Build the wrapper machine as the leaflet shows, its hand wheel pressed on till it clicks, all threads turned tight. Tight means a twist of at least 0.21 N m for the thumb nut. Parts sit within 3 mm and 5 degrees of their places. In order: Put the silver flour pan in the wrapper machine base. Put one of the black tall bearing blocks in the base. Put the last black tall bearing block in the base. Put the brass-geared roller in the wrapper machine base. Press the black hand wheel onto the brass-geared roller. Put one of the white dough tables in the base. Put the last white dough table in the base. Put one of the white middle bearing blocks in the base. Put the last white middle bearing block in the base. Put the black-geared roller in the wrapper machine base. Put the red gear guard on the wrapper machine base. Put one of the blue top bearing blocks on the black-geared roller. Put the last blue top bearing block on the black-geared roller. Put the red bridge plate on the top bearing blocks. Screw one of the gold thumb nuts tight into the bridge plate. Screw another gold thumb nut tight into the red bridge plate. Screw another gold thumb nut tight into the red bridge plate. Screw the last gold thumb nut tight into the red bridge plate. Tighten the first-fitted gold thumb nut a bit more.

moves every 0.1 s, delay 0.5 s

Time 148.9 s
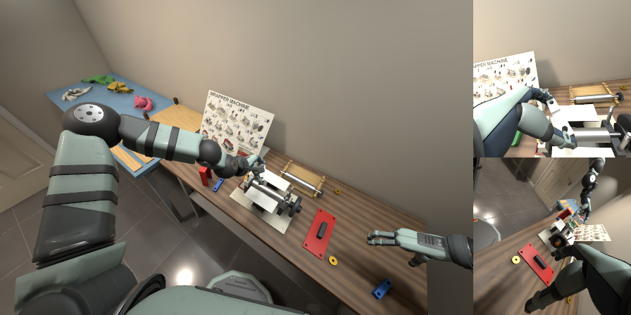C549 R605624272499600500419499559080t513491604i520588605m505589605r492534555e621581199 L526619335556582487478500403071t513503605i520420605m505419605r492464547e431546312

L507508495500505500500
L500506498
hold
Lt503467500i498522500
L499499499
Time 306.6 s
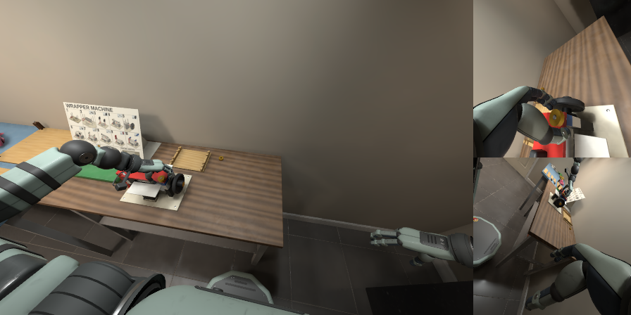C549 R606623272500600500419500559079t513493604i520585606m505585605r491534555e622580200 L425632340500600501420500440045t512489604i520432605m506432606r492466555e377573267

L499500499500498500500
hold
hold
hold
hold
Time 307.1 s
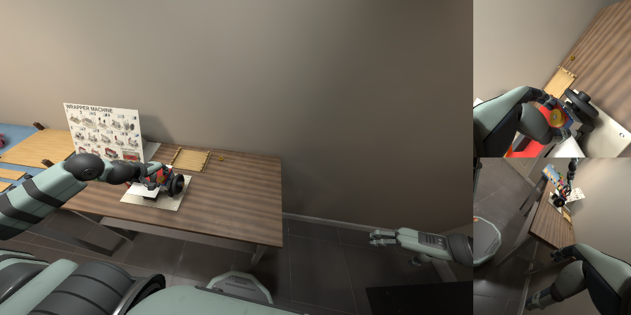C549 R606624272500600500419500559079t513493604i520585606m505585605r491534555e621580200 L424632340500600501480501402045t512489604i520432605m505432606r492466555e376577264

hold
L500500499m501500499
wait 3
L499499498t500497500i500503500m500503501
L498499498t500495500i500505500m499504501
Lm499504500
Lt500496500i500505500m500505500
Lt500496500i500505500m500505500
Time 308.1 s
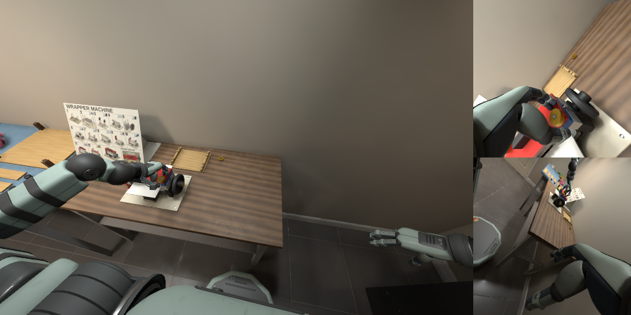C549 R606624272500600500419500559079t513493604i520585606m505585605r491534555e621580200 L424633340500600501481501402044t512489604i519432605m506433605r492466555e376576265

Lt500496500m500505500
Lt500496500i500504500m500505500
L500500499500501500500t500496500i500504500m500505500
L500500499500508500500t500496500i500504500m500505500
L499500498500517500500t500495500i500505500m500499500
